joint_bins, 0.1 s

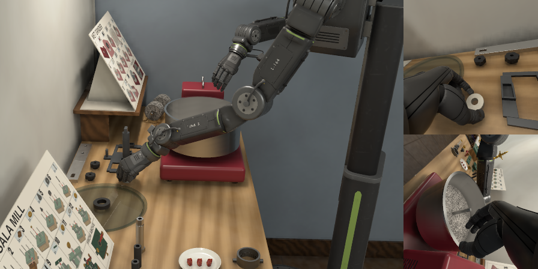R joints 39 49 -70 121 56 -45 -39, 397 -59 243, 37 7 -93, -12 99 3, 24, tips 12 21 104, 18 58 105, 3 58 105, -10 58 102, -23 60 91. L joints 19 8 -7 45 -26 -28 88, 575 289 14, 33 -24 -91, -59 -81 0, 20, tips 13 -16 105, 12 -61 106, 5 -37 63, -8 -34 55, -18 -33 50. Torso joints 922. Base. Camera -145 1520 795, 33 -85 -40, -92 -38 5

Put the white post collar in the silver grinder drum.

128 128 128 128 128 128 128 75 128 128 128 128 128 128 128 128 128 128 128 128 128 128 128 129 128 128 127 128 129 128 44 128 127 128 128 130 128 128 128 128 128 128 128 128 128 128 128 128 128 128
